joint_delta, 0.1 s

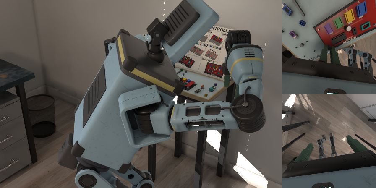R joints 134 31 -65 109 -67 115 -95, 411 -132 1102, 0 0 -100, 0 -100 0, 110. L joints -32 68 65 126 83 -97 19, 291 517 855, 0 0 -100, 6 -100 0, 11. Torso joints 356. Base. Camera -87 -1296 1757, 11 87 -48, 99 -12 0

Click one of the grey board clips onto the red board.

R500499500499500500500500 L498499492499494509499496 B500500500
